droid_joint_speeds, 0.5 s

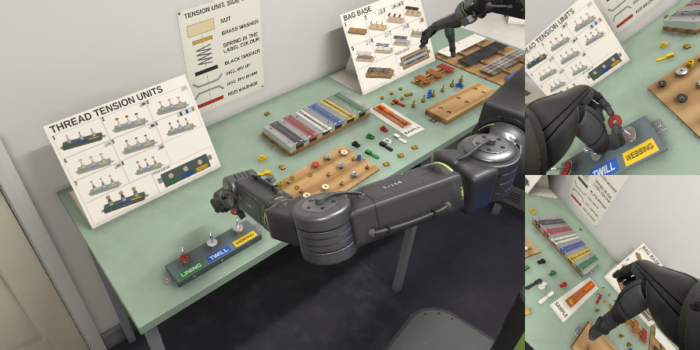R joints 35 91 -21 126 -103 71 -142, 442 -358 291, 0 0 -100, 100 0 0, 81, tips 13 -10 103, 18 89 104, 3 90 105, -11 90 102, -24 88 86. L joints 85 70 -108 89 85 -30 19, 558 384 92, -2 -14 -99, -100 10 0, 9, tips 14 -24 91, 15 -53 92, 5 -37 56, -8 -34 50, -18 -34 45. Torso joints 777. Base. Camera -96 911 933, 54 -53 -65, -72 -69 -4

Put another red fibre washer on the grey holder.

[0.00, 0.00, 0.00, 0.00, 0.00, 0.00, 0.00, 0.00, 0.000, 0.000, 0.000, 0.000, 0.000, 0.000, 0.000, 0.000, 0.000, 0.000, 0.000, 0.000, 0.000, 0.000, 0.000, -0.20, -0.03, 0.18, -0.40, 0.52, -0.04, -0.67, 1.00, 0.000, 0.000, 0.000, 0.000, 0.000, 0.000, 0.000, 0.000, 0.000, 0.000, 0.000, 0.000, 0.000, 0.000, 0.000, 0.000, 0.000, 0.000, 0.000]
